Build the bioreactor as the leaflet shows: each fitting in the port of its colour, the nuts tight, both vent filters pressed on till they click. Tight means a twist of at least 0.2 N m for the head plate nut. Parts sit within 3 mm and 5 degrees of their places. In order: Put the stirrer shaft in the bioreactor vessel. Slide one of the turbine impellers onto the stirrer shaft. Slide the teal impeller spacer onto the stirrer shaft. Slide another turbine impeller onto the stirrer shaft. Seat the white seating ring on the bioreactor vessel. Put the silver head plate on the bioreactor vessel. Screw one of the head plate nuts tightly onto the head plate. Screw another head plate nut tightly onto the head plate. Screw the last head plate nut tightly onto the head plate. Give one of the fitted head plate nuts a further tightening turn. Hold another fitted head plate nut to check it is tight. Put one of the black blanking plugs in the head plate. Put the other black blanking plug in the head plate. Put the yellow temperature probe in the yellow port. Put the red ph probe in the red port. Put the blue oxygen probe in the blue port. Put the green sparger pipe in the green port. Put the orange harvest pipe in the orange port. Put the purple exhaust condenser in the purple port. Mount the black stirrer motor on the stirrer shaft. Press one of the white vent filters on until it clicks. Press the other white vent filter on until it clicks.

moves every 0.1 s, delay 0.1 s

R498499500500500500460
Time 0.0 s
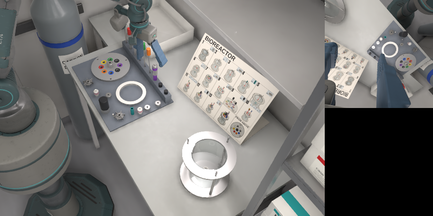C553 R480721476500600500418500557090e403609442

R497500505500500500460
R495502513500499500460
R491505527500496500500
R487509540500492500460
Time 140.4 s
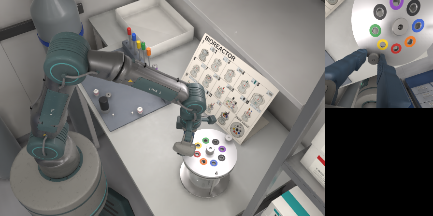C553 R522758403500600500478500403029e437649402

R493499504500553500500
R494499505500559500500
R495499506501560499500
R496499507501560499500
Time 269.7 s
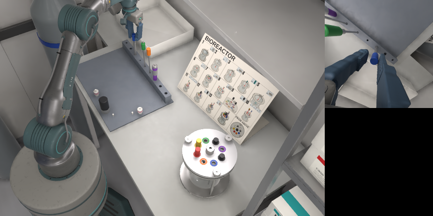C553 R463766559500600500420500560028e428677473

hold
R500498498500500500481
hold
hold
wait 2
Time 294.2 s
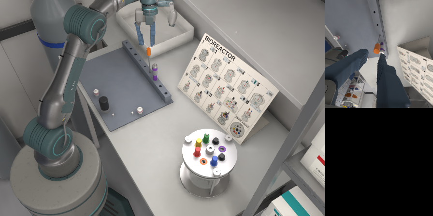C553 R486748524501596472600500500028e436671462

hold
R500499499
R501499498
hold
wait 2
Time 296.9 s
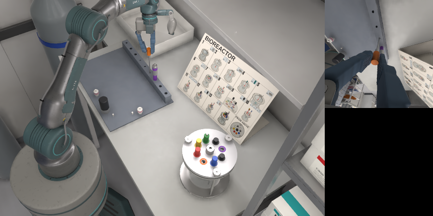C553 R486759524501596472600499501017e437673464

R499470498
R499474497
R499479494
R498485481500499501500
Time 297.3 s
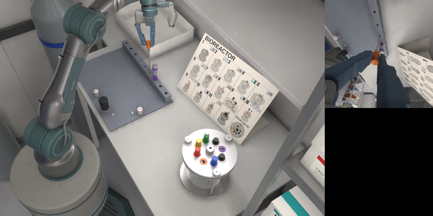C553 R486748524501596472600500501017e436670462

R497486466500497501500
R495486449500493500500
R493485438500490500500
R493486433500487500500
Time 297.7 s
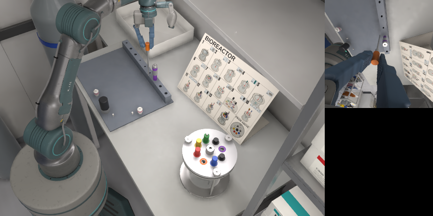C553 R485743512501596473600500506017e432662452

R495486431500486500500
R497485432499485500500
R500483432499485500500
R503482433499485500500
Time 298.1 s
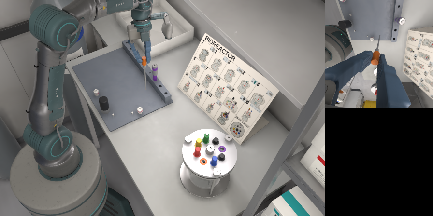C553 R483738485507596474597500525017e421649430

R507480432499485500500
R509478433499485500500
R512477435499485500500
R514476436499485500500
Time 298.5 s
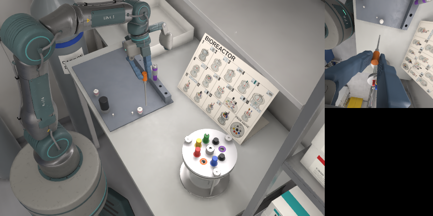C553 R485731458512596477589500545017e410643411

R517475436499485500500
R519474437499485500500
R522475438498485500500
R526476440498485499500
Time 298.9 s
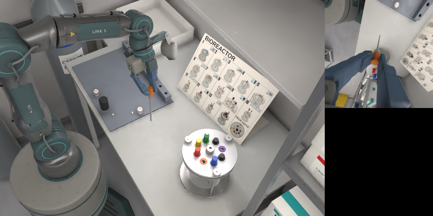C553 R491721433516597480578500563017e399642401

R531477442499485499500
R538479444499485499500
R543483447499485500500
R550487453499485500500
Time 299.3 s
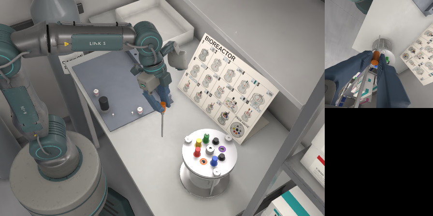C553 R503713409521596484563499578017e397642401

R555490458499486499500
R556495466499488499500
R552498473499491499500
R541499483499495499500
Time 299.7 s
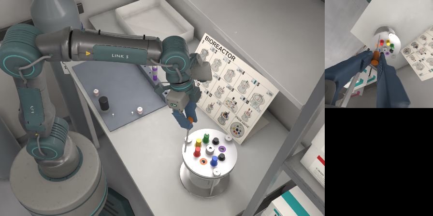C553 R524709392523597488547500588017e414643402

R527499490499498498500
R513499496
hold
hold
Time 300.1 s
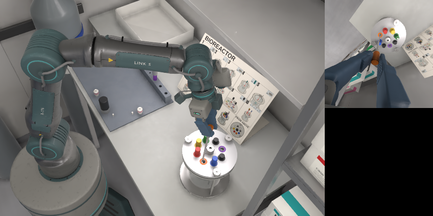C553 R536710387524596488542500591017e425646400

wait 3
R498498500
hold
hold
R497505499501500500500
